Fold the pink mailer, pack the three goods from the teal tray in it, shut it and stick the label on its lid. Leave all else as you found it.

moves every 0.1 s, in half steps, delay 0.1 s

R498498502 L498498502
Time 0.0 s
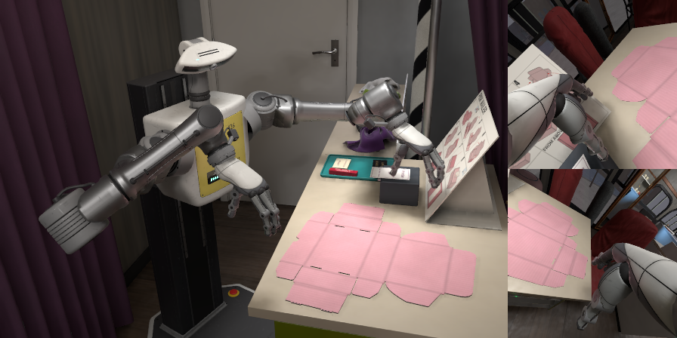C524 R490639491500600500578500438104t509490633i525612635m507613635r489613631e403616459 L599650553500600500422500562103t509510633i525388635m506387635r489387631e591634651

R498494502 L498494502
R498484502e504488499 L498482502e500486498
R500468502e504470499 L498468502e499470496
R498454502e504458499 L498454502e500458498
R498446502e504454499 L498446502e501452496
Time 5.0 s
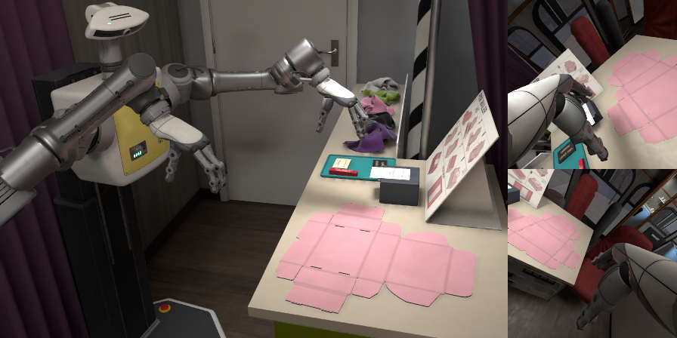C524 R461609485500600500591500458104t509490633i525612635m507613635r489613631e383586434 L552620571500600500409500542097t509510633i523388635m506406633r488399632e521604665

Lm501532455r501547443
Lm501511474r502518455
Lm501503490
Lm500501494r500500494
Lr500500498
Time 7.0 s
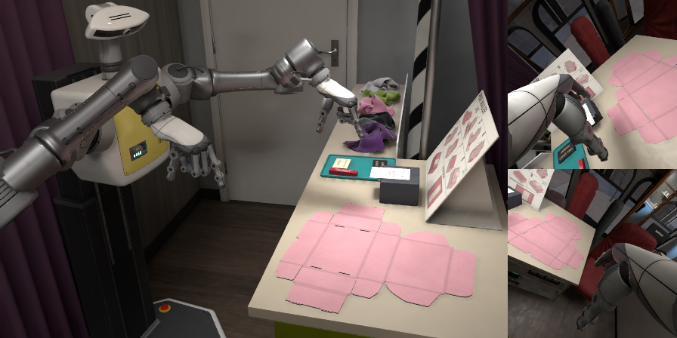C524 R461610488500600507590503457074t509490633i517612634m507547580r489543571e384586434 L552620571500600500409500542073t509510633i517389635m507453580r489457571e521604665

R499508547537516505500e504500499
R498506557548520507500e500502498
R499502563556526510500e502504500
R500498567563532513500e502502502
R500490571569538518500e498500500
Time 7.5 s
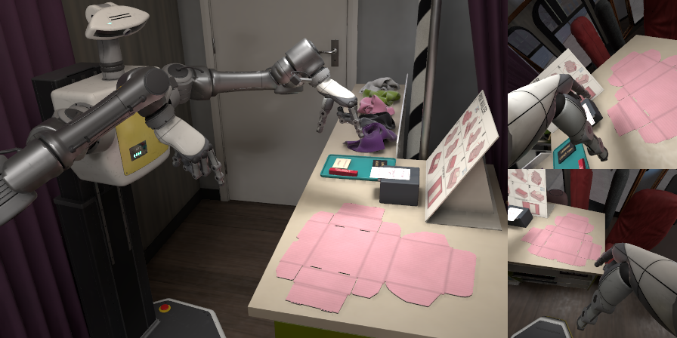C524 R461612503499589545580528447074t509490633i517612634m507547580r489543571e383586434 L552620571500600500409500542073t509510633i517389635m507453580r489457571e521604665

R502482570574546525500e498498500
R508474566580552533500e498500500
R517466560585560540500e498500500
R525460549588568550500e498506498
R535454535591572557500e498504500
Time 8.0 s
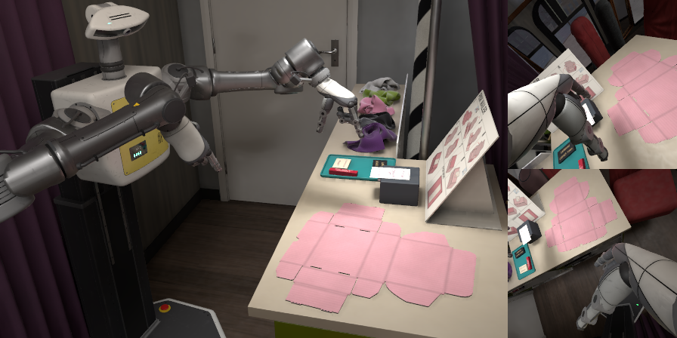C524 R465604522514541590539581457074t509490633i517612634m507547580r489543571e383585434 L552620571500600500409500542073t509510633i517389635m507453580r489457571e521604665

R548452521595576567500e498500500
R559454505598580575500e498500500
R571458490601584582500e500508498
R581462474604584586500e504504499
R591468460610584589500e510504501
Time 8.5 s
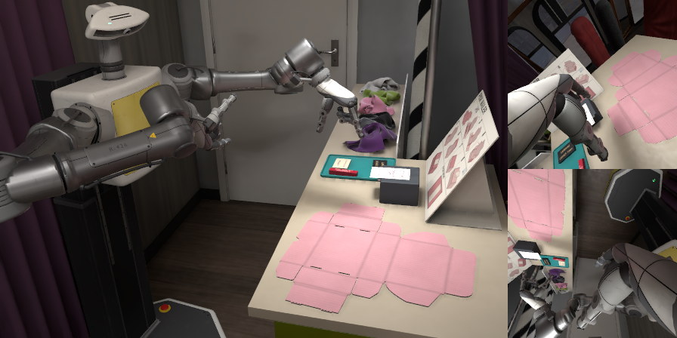C524 R482591523570493571471588537074t509490633i517612634m507547580r489543571e383584434 L552620571500600500409500542073t509510633i517389635m507453580r489457571e521604665

R600476449614584588500e516506500
R603488442616584586500e524506500
R599500443611582579500
R587514445602578572500
R573530449592574565500
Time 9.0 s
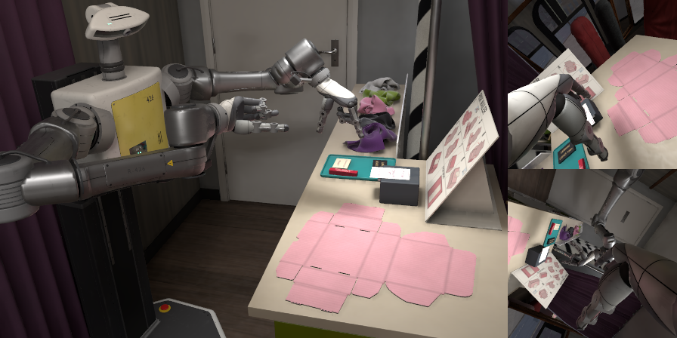C524 R509589507597524508495489599074t509490633i517612634m507547580r489543571e388584434 L552620571500600500409500542073t509510633i517389635m507453580r489457571e521604665

R559546451586572560500
R546560453577572557500
R530574455569572555500e541502506
R515578461560570552500e539496506
R501580464554568549500e538494509
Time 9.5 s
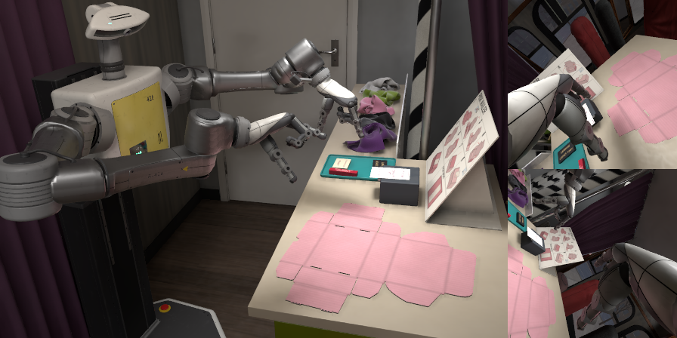C524 R521606493566574489568447551074t509490633i517612634m507547580r489543571e397584435 L552620571500600500409500542073t509510633i517389635m507453580r489457571e521604665

R491580469545564544500e536494509
R482576470534562539500e536490511
R474568474526556537500
R471558478521552533500
R469550482514546528500e527496506
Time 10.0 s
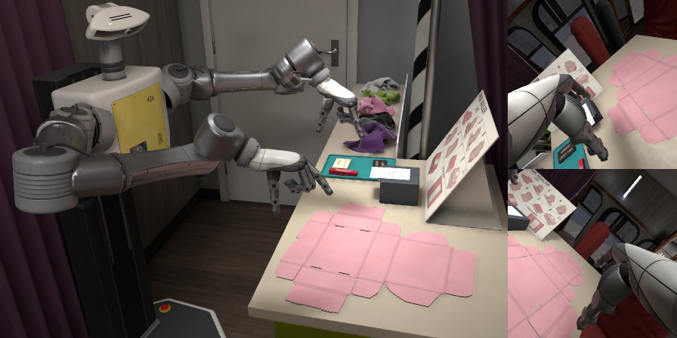C524 R517627485530595494595470489074t509490633i517612634m507547580r489543571e405582437 L552620571500600500409500542073t509510633i517389635m507453580r489457571e521604665

R470542486509538523500e525492508
R472532488507532519500e519494505
R476522491504524514500e517492508
R483514494501516510500e515496506
R490506497499508506500
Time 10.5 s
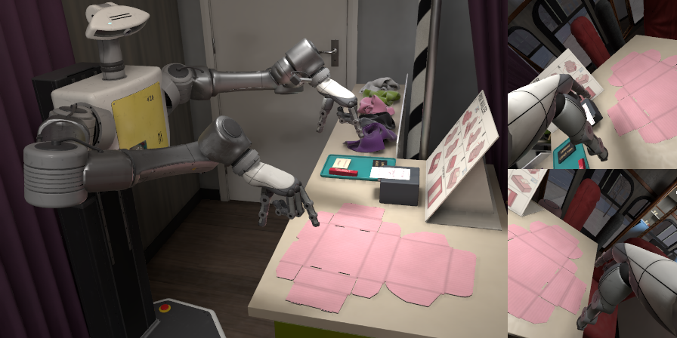C524 R509637482512599496591488459074t509490633i517612634m507547580r489543571e409580439 L552620571500600500409500542073t509510633i517389635m507453580r489457571e521604665

hold
R498498500
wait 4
R496496503
hold
hold
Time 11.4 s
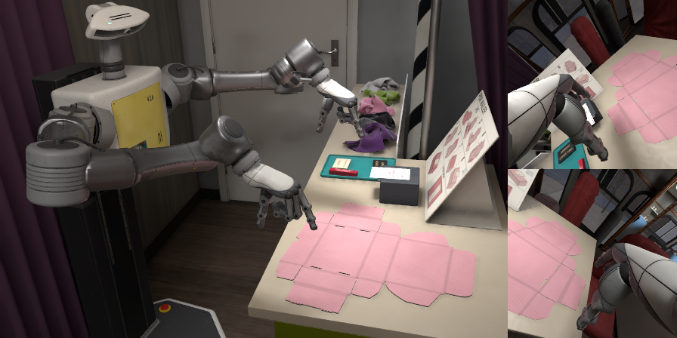C524 R508637481509599495590489458074t509490633i517612634m507547580r489543571e410580439 L552620571500600500409500542073t509510633i517389635m507453580r489457571e521604665

hold
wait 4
R509514545498512498500t501505501i500491502 L499516478500524500500t500498501i499500500
R521530590497522494500t501509501i499487502 L502534455500548500500
R531540615495526495500t502511500i500486501e632540557 L507546448500558500500
R533540614495528495500t502510500i500489498e634538571 L507546448498560500500
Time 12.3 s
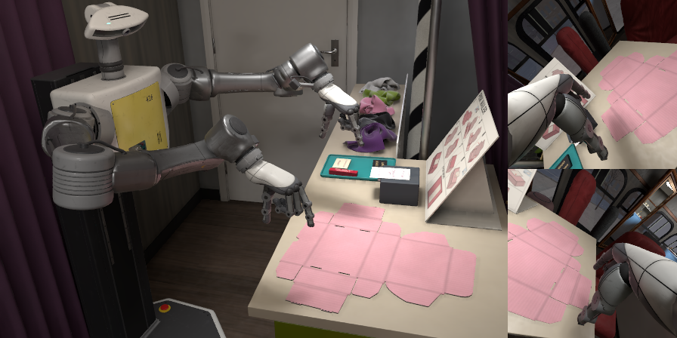C524 R511641492511599493585487449061t510497634i516601636m507547580r489543571e420584442 L552625565500600501420499560071t509509633i516389635m507453580r489457571e521606663

R529536615495528495500t502509499i500490495e632544584 L502544447498560500500
R526536611495526493500t502509495i500491491e623544595 L500540445498560498500
R524540610493526495500t502510492i500493492e615540608 L500542443498560498500
R523544604493526495500t503510490e604516616 L502544445498560500500
R517550586495524495500t501504495i500497497e582494607 L504542445498560500500e502510469
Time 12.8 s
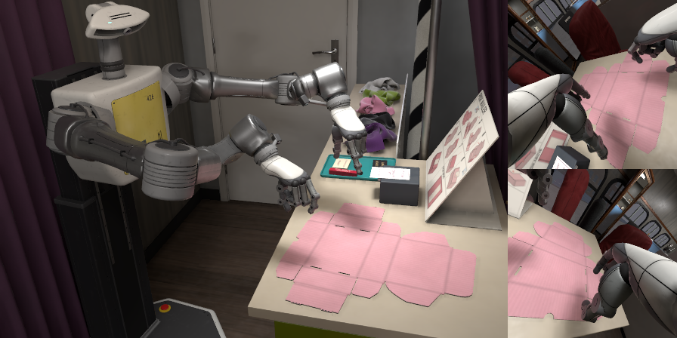C524 R519652521513598486569480430036t513514627i516585626m507547580r489543571e452594465 L553637551500600501463499593071t509508634i516389635m507453580r489457571e522612656

R507558562495522495500t501503497i500498498e560484590 L502540443498558500500e505516437
R497564533497518496500t499500503i500497500e540500567 L500542443498558500500e505522422
R492562511497514496500t500505502i501494499m500500497r500500498e522520541 L501542439498560500500
R488562502498512498500t500500499i500500499m500500501r499500500 L501550439498558498500
R488558502498510498500t500503497i500499499m500500501r499500500 L498560444500552498500
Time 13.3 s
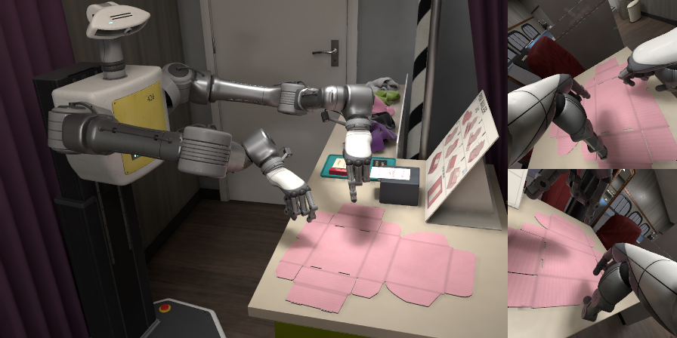C524 R521668532514597479555475421027t514519626i517579624m507547579r489543570e466594486 L555648537499600500516500599071t509508634i516389635m507453580r489457571e523615640

R490536501t500499497i499504500r500500501 L493568453500538498500
R494512501 L490572461498524498500
R496500501500500500500i500502500 L487574468498514500500
L490568473498508500500
L493544483500504498500
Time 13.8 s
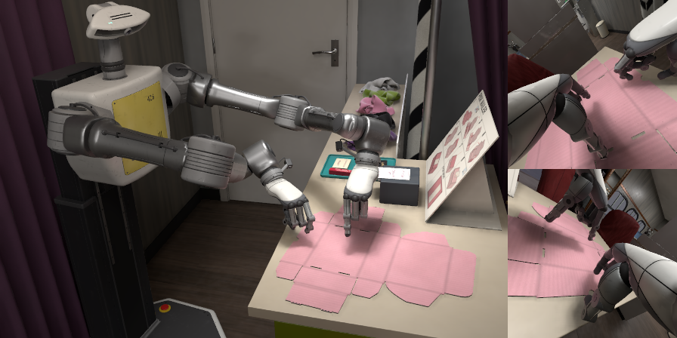C524 R520674532514597478552474419030t515519622i516583623m507547580r489543571e467601488 L553667525498600499541501591071t509508634i516389635m507453580r489457571e521621622

hold
L496498501500500498500
L496496503
hold
hold
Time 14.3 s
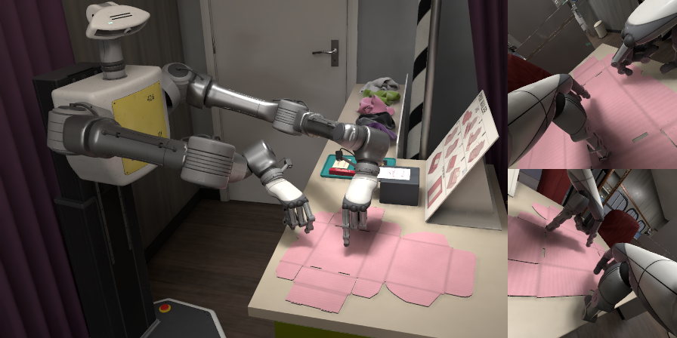C524 R519674532514597478552474419030t514519622i517583623m507547580r489543571e467601488 L553671524499600499543501590071t509508634i516389635m507453580r489457571e519623619

R498498498 L496496501
R498498498
L496496501
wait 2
R498498498 L498506500
R497498496 L498516498
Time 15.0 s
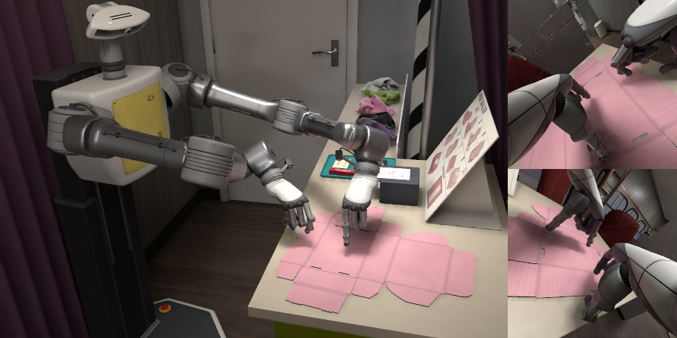C524 R520674532514597478552474419030t514519622i517583623m507547580r489543571e467601488 L553671524499600499542501591071t509508634i516389635m507453580r489457571e520623619

L498522498
L498520498
L496518501
R498498500 L496518501
L496518501
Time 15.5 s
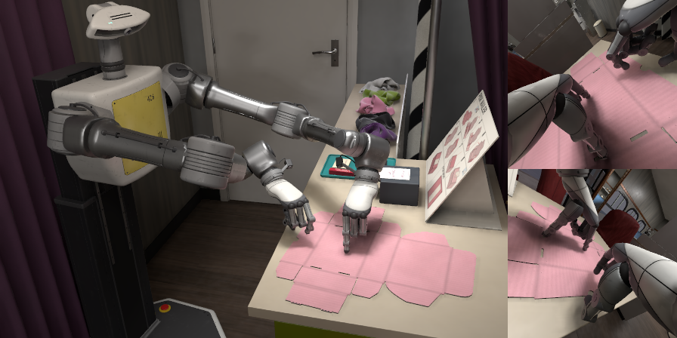C524 R520674532514597478552474419030t514519622i517583623m507547580r489543571e467601488 L553676524499600499543501591071t509508634i516389635m507453580r489457571e519626618

L498518500i501502501
L498524500t500495502i501506502m500500498r500500498
L498530502t500493502i501507502m500500496r500500497
Lt500493502r500500497
Lt500492502m500500497r500500497
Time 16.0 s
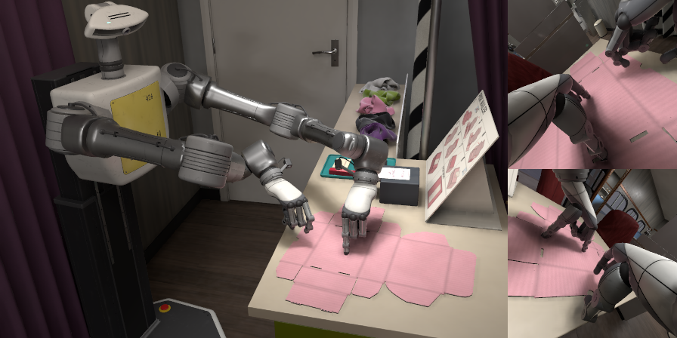C524 R519674532514597478552474419030t514519622i517583623m507547580r489543571e467601488 L553677523500600498542502591072t509510633i516390635m507453577r489456569e518627617

Lt500493502m500500497r500500497
Lt500493502m500500497r500500497
Lt500494502i500505502m500500497r500499498
Lt500495501i500504501m500500499
R502500498
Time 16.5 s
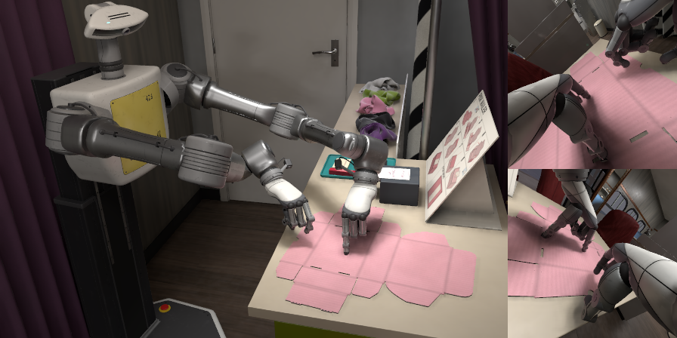C524 R519674532514597478552474419030t514519622i517583623m507547580r489543571e467601488 L553677523500600498542502591073t509511633i516391635m507453573r489456565e518627617

R504500497 Lt500492502i501505501
L501530504t500493502i501503501
R502500500 Lt500494502i501502501
Lt500495502i500501501m500500502r500500501
Lt500496501i500501500r500500502
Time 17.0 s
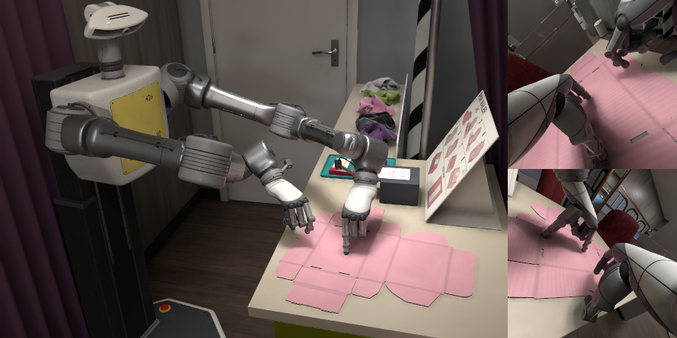C524 R520674532514597478552474419030t514519622i517583623m507547580r489543571e467601488 L553677523500600498542502591073t509511633i516391635m507453573r489456565e518627617

R502508498 Lt500493502i500504501m500500502
R504522497 Lt500494502m501500500
R506524497 Lt500494502i500502501
R507516495 Lt500493502i500504501
R509508495 Lt500491502m499500499r500500499
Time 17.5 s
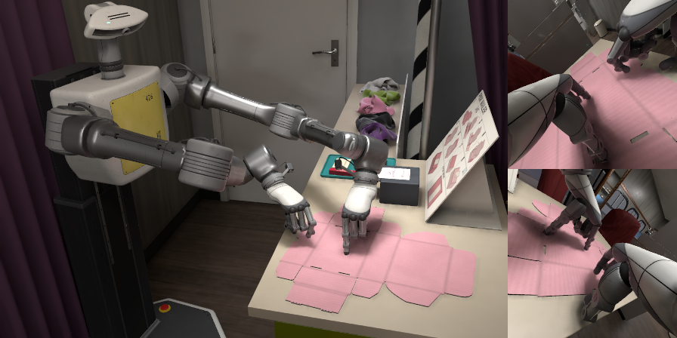C524 R520678532514597478552474419030t514519622i517583623m507547580r489543571e467603488 L553677523500600498542502591073t509511633i516391635m508453575r489455567e518627617

R509504493e502492502 Lt500491502m499500498r500500498
R511504492e503496504 Lt500493502
R513504492e500498500 Lt500494502i501504502
R511500492 Lt500495501i501504501m500500501r500500501
R507494495t500502501 Lt500496501i501503501m500500502r500500502
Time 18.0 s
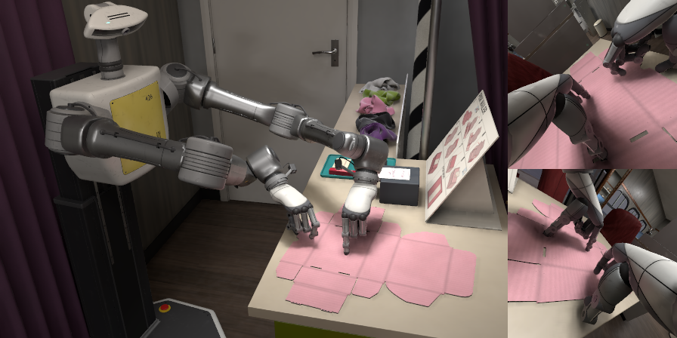C524 R522678530514597479553475419032t514516622i517583623m507547580r489543571e467602488 L553677523500600498543501590073t509511633i516391635m507453573r489456565e518627617

R506490497 Lt500492502i501505501
R506486497t501505500 Lt500493502i500503501
R506480497t501506499 Lt500494502i500502501
R508476497t501508499 Lt500495502m500500501
R511474494 Li500501500r500500501
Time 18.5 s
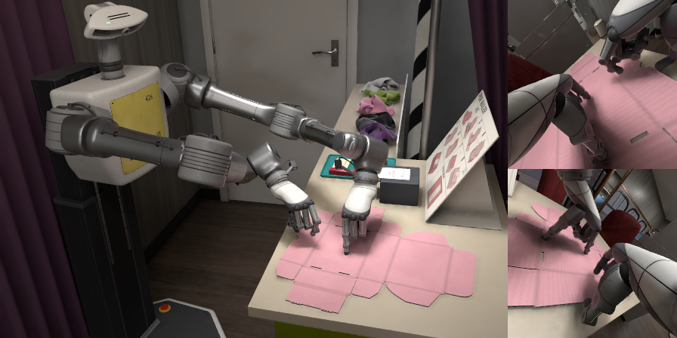C524 R523674530514597478553474419032t514517623i517583623m507547580r489543571e467601488 L553677523500600498542502591073t509511633i516391635m507453575r489455567e518627617

R511474494t500501500 Lt500492502i500505501
R513474494t500498500 Lt500492502m500500499r500500499
R515476492 Lt500493502i500503501
R517478491 Lt501494502i501502501
R517480491e502480502 Li501501501m500500501r500500501
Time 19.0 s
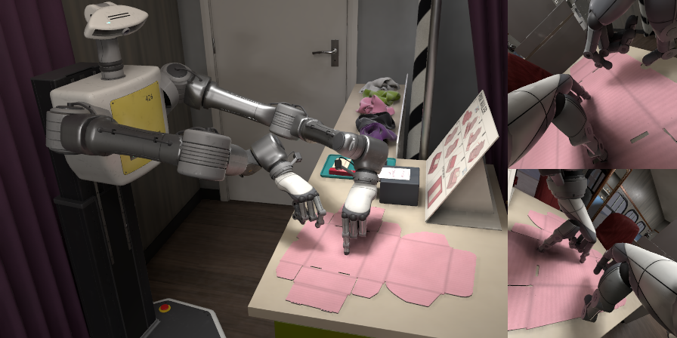C524 R526668528514597478552474419029t515519622i517583623m507547580r489543571e467597487 L553677523500600498542502591073t509512633i516392635m507453575r489456566e518627617

R516494486502494502500 Lt500496501
R515514476505486503500 Lt500492502i500506501
R509520464507482503500 Lt500491502m500500498r500500499
R501510453505482503500 Lt500492502r500500498
R496500446504484501500 Lt500493502i500503501
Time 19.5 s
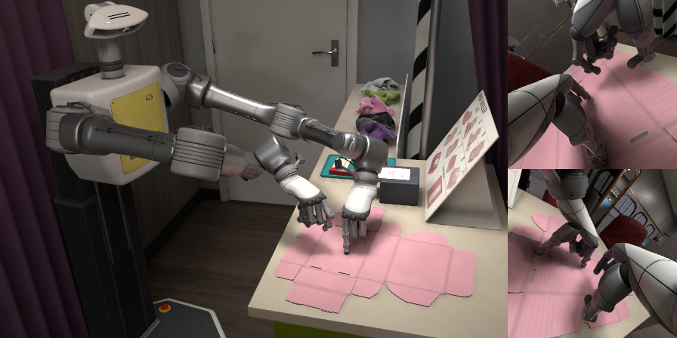C524 R530668523514597482560478423029t515519622i517583623m507547580r489543571e465594482 L553677523500600498542502591073t509512632i516392635m507453574r489455566e518627617

R496496444504484501500e461482443 Lt500494502i500502501
R496496444502484500500e462480447 Li501501501m500500501r500500501
R498496446500486500500 Lm500500502r500500502
R500498445500484500500 Lt500492502i500505501m500500501r500500501
R504500447500482500500 Lt500493502i500505501m500500499r500500499
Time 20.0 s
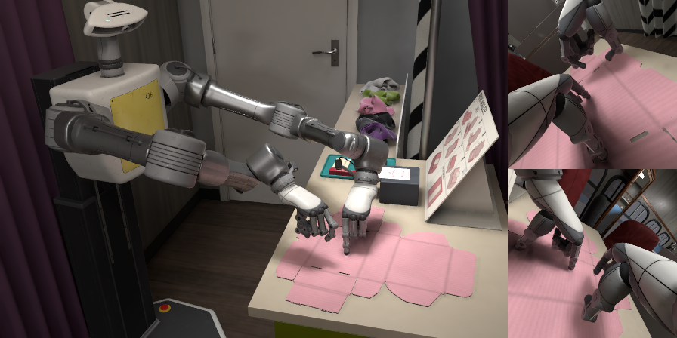C524 R529667509515598486571479432030t515519622i517583623m507547580r489543571e455590468 L553677523500600498542502591073t509511633i516390635m507453575r489456567e518626617

R511502450500478500500 Lt500494502
R524506458502474500500 Li500504502
R534514469502470500500 Lt500495501m500500501r500500501
R538520480500468500500e484510484 Li500503501m500500502r500500502
R520512497500472500500e488500490 Li501504501m500500503
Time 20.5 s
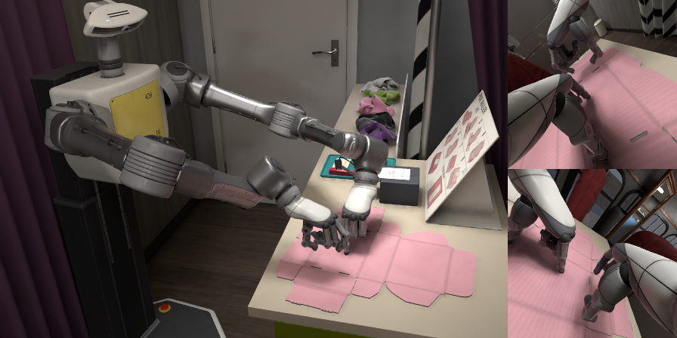C524 R534669499517598489584480450030t515519622i517583623m507547580r489543571e446589459 L553677523500600498542501591073t509511633i516391635m507453574r489456566e518626617

R484490513e484490486 Li501503501
R455480525502496498500e482488485 Li501503501
R442492529e484496486 Lt500495502i500503501r500501501
R439508523e486500488 Li500502501m500500501
R439518511 Lr500500502
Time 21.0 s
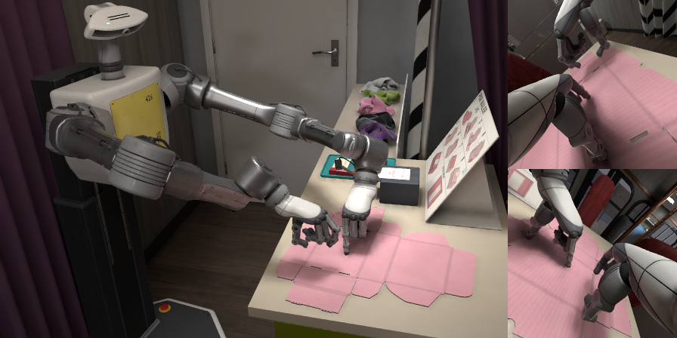C524 R526668503520598491589479459030t515519622i517583623m507547580r489543571e442588456 L553677523500600498542502591073t509511633i516391635m507453577r489456568e518627617

R442520490 Lt501496501m500500501
R450514465 Lm500500501r500500501
R458510448
R461508441e444490466
R471506452e456488474 Lm500500501
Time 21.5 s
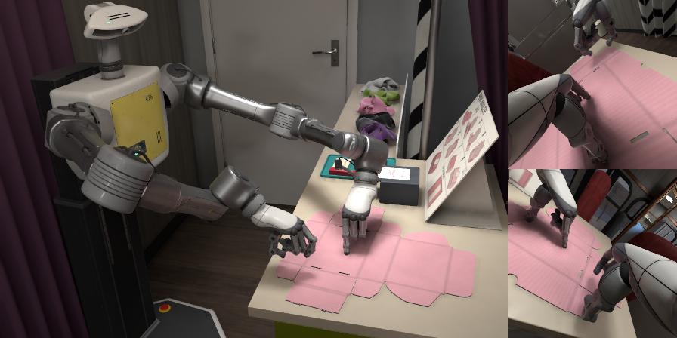C524 R512671496519598491588479458030t515519622i517583623m507547580r489543571e432590448 L553677523500600498542502591074t508512632i516391635m507453578r489456570e518627617

Re478496487 Lr500500501
hold
R502502502
hold
hold
hold
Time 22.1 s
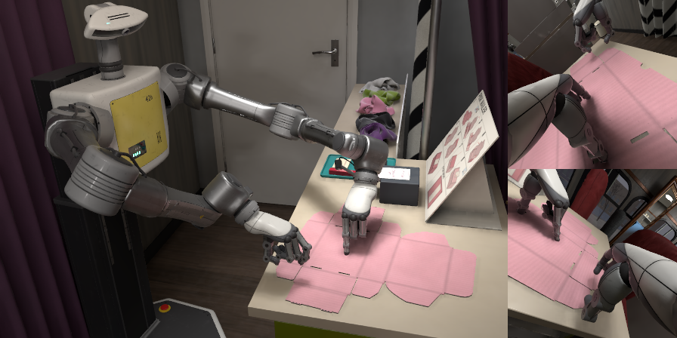C524 R509672492519598491588479458030t515519622i517583623m507547580r489543571e426588445 L553677523500600498542502591074t508512632i516391635m507453579r489456570e518627617

R502502502
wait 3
R507504531500520500500
R511508563498540498500
R512510581495550497500e613544578
R512510581495552497500e608544589
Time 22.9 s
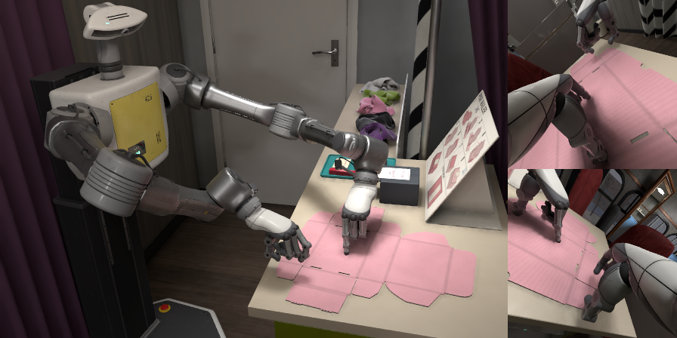C524 R510672497518598489582479447030t515519622i517583623m507547580r489543571e435592450 L553677523500600498542502591074t508512632i515391635m507453579r489456570e518627617

R512510579495552497500e601546598
R509512575496548499500
R508518551496532499500
R507522523496516501500
R505522503
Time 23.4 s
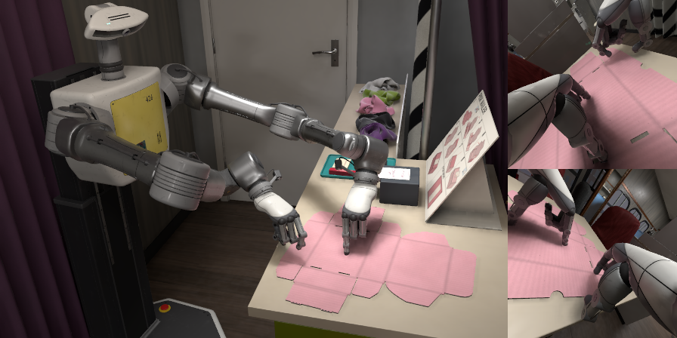C524 R512675515515597480554475420030t515519622i517583623m507547580r489543571e456603471 L553677523500600498542502591074t509512632i516391635m507453579r489456570e518627617

R504514497
hold
R502506498
hold
Rt500499501
hold
R506506497
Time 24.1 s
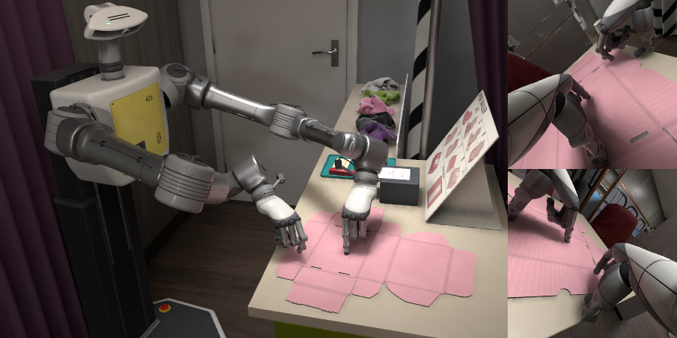C524 R513678516514597479552474419029t515519622i517583623m507547580r489543571e458606473 L553677523500600498542501591074t509512632i515391635m507453579r489456570e518627617

R508506497
R509506495
R509506495
R509506495
R509506495
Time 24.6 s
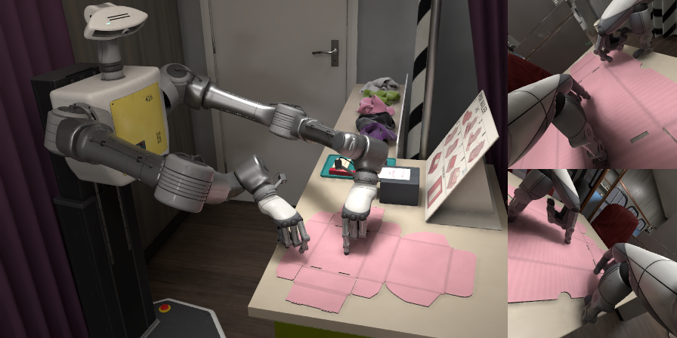C524 R514678515514597479552475419030t514518622i517583623m507547580r489543571e458606473 L553677523500600498543501591074t509512632i515391635m507453579r489456570e518627617

R509506495
R509506495t500501502
hold
hold
Rt501504501
Rt501505501
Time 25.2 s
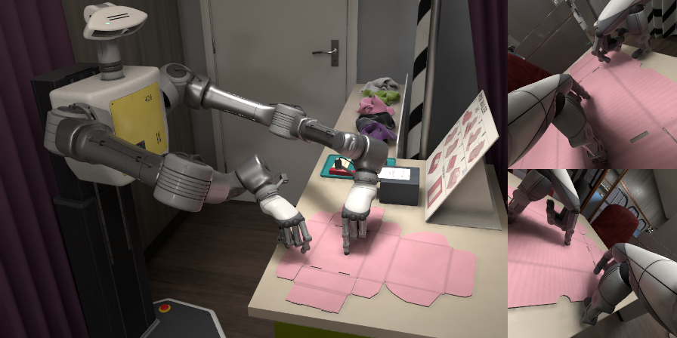C524 R515678515514597479553475419033t514516622i517583623m507547580r489543571e457605473 L553677523500600498543502590074t509512632i515391635m507453579r489456570e518627617

hold
R506506497t501506501
R508502497
R508500497t501507501
R508496497
R506492497t502509500e502490502
R508486497e502488502
R510480497t502510498e502482500
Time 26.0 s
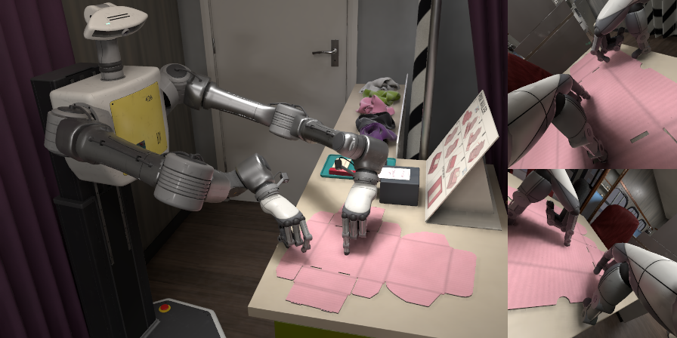C524 R516677514513597479553475419034t514515624i517583623m507547580r489543571e458604473 L553677523500600498543502591074t509512632i515391635m507453579r489456570e518627617

R512476496t502511498
R513472494t502512497
R517470493t502512497
R519472493t502512497
R519474493t502512497
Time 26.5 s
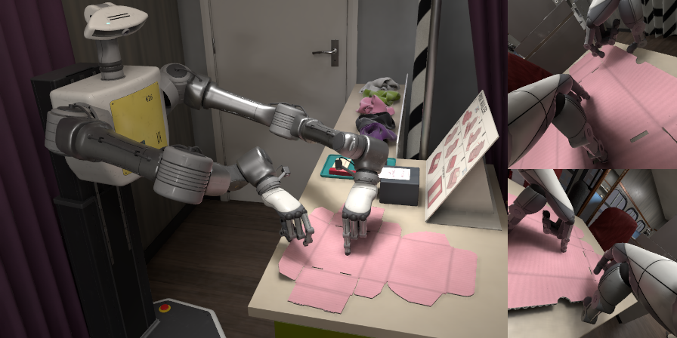C524 R517671514513597478553474419032t514517623i517583623m507547580r489543571e458600472 L553677523500600498542501591074t509512632i514391635m507453579r489456570e518627617

R515484494
hold
Rt502510498
hold
R506500497
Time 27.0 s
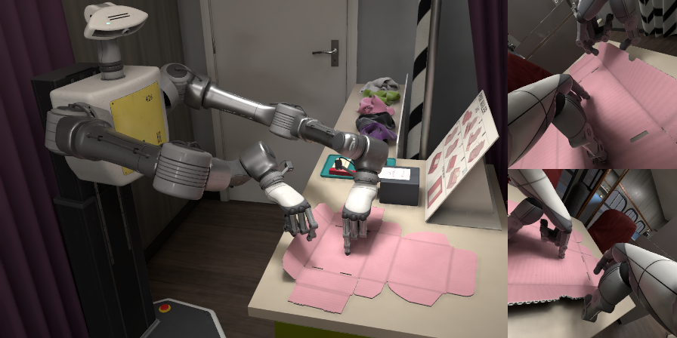C524 R519668513514597478553474419029t515520622i517583623m507547580r489543571e458598472 L553677523501600498542501591074t509512632i514391635m507453579r489456570e518627617

hold
Rt502508499
R507498495t501507499
R517490491500500498500
R530482485500498498500t501507500
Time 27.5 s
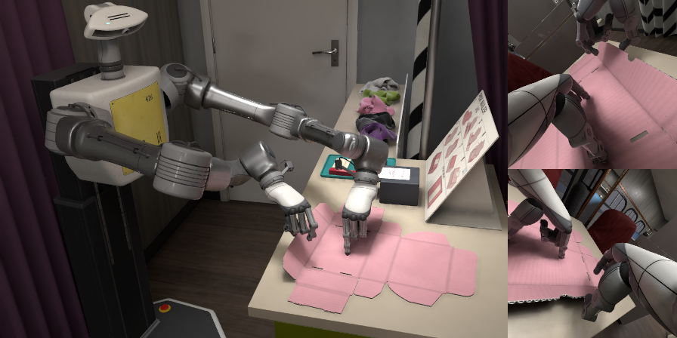C524 R519668513514597478553474419028t515520621i517583623m507547580r489543571e458598472 L553677523501600498542501591074t509512632i514391635m507453579r489456570e518627617

R540482482t501507500
R543486479500500500500e505486503
R542496482500494500500t501506500e502486502 Le497506496
R540502482500488500500t501504500
R534508481502482500500
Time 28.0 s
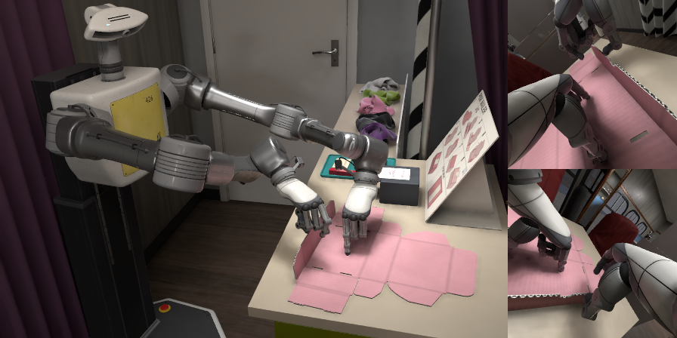C524 R528664509514597479555475420026t515523621i517583623m507547580r489543571e458594472 L553677523501600498542501591074t509512632i514391635m507453579r489456570e518627617

R527516476504476501500t500502500
R522518469504470501500t500501501
R519518463504466501500t500500501
R515520461504464501500t500499501e461498455
R513522462502462502500e461496457
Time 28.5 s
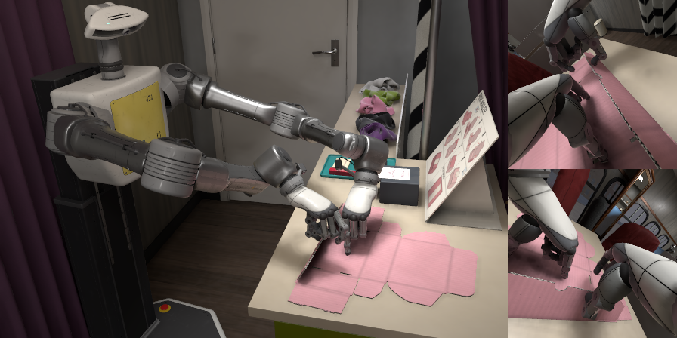C524 R535667504516598485572478434026t515523622i517583623m507547580r489543571e452594465 L553677523501600498542501591074t509512632i514391635m507453579r489456570e518626617

R514524470500460500500t500498501e465504465
R513520480500464500500e472508472
R491504495500476500500t500500501e474502475
R465490507t500502501e477490479 Le495510495
R447490522e479494481
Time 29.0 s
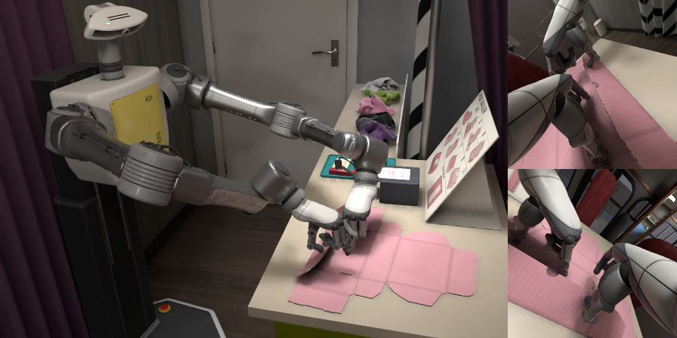C524 R536670499518598491589480458031t514518622i517583623m507547580r489543571e444592457 L553677523501600498542501591074t509512632i514391635m507453579r489456570e518626617

R439496527e481502483
R436510519e479510483
R438516505e476508477
R444518480e464506473
R453512456t500499499e453496467
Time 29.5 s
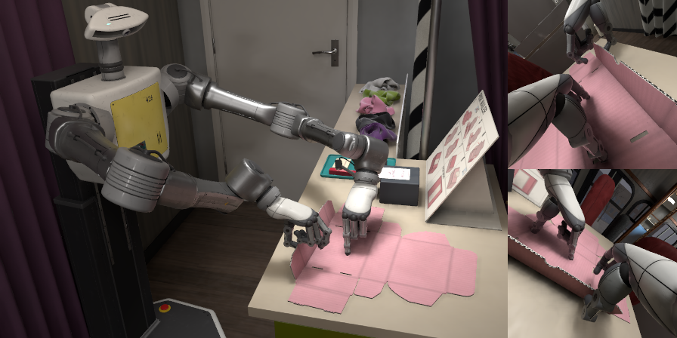C524 R521670503519598491589479459029t515519623i517583623m507547580r489543571e438593452 L553677523500600498542501591074t509512632i514391635m507453579r489456570e518626617

R459508443
R463506443t500499500
R476506463
R492502485
hold
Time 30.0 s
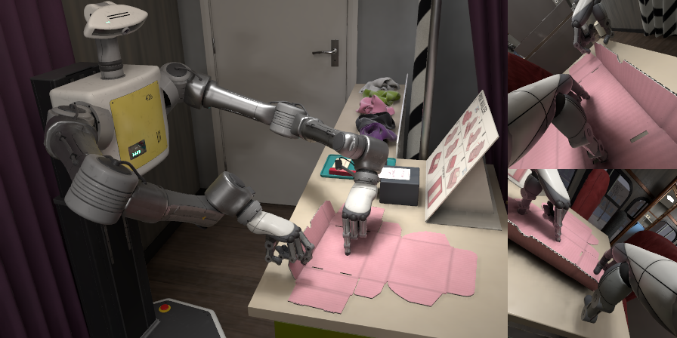C524 R511672491519598491589479459030t514518622i517583623m507547580r489543571e425592444 L553677523501600498542501591074t508512632i514391635m507453579r489456570e518626617

hold
L499518506
L501504506
L503492506502498502500
L503482510i501499500
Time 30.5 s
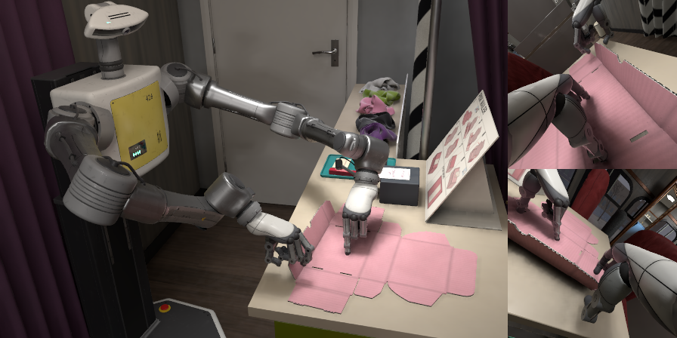C524 R511672491519598491589480459030t514518622i517583623m507547580r489543571e425592444 L553677523500600499542501591073t509511632i515391635m507453579r489456570e518625617

R496496503 L512482527t500498501i501499500
L520488542i501497499m500500501r500500501
L520502542
L513514531
L506520515
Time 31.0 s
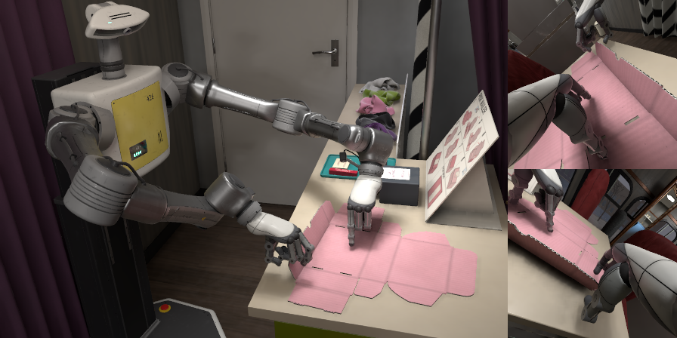C524 R511672491519598491589479459030t514518622i517583623m507547580r489543571e425592444 L557675529500600499541501591069t509508634i517392636m507453580r489456571e520624622

R502502500 L501522506
R517508491 L498524502i499497499
R538512482500496500500e513504504 L499532504i499496499
R551504478500482500500e507494505 L501532504
R554492484502466500500e493486497 Li500496499
